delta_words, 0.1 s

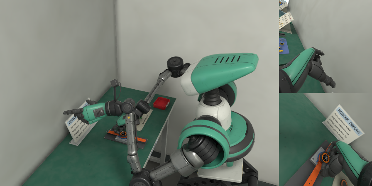R -80 1021 1146, -1 100 1, -99 -1 14, 24, tips 16 20 106, 16 75 107, 6 43 65, -10 41 58, -21 40 52. L -251 664 912, -73 29 62, 65 3 76, 72, tips 15 12 123, 15 -106 124, 6 -44 75, -10 -40 66, -22 -40 60. Base. Camera 1048, 1 54 84, 100 -1 0

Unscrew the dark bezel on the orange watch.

R left 1 down 1 ccw 23 close 15t500505499i501494499m500501498r500501499l500501499 L right 0 close 1t500500500i500500500m500500500r500500501l500500500 B500500500
